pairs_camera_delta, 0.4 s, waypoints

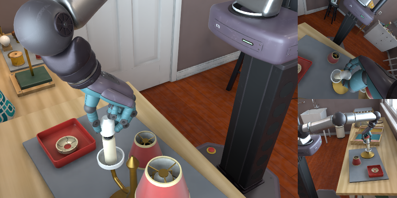R -82 51 572, -15 83 53, 87 -14 47, 22, tips 15 29 124, 24 66 125, 6 66 125, -10 43 56, -22 42 51. Base. Camera 608, 0 -80 -60

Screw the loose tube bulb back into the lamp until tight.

position x=+0 y=+0 z=+0 rotation rx=-0.5 ry=+25.7 rz=+19.2 grip=-15 thumb thumb_x=+3 thumb_y=+33 thumb_z=-14 index index_x=-3 index_y=-17 index_z=-5 middle middle_x=+0 middle_y=-17 middle_z=-7 ring ring_x=+0 ring_y=+0 ring_z=+0 little little_x=+1 little_y=-1 little_z=+0 | base forward=+0 left=+0 turn_left=+0.0
